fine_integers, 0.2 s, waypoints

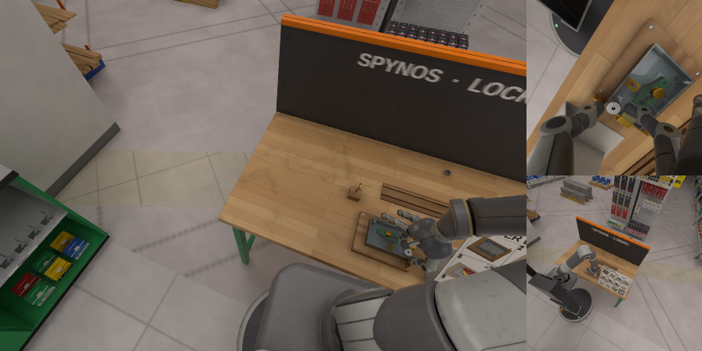R 361 -209 928, 0 0 -100, 87 49 0, 32, tips 0 -29 176, 30 125 157, 0 27 178, -30 124 157. Base. Head 17 58. Camera 6 176 1736, 51 16 -84, 29 -96 0
36068,-20914,92761,15847,27084,48,3248,0,-2886,17590,3034,12498,15654,0,2692,17818,-3034,12412,15727,0,0,0,2969,10039

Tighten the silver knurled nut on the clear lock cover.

36066,-20974,92674,3292,31218,58,3310,0,-2905,17582,3034,12496,15720,0,2704,17812,-3034,12364,15782,0,-2,0,2969,10034
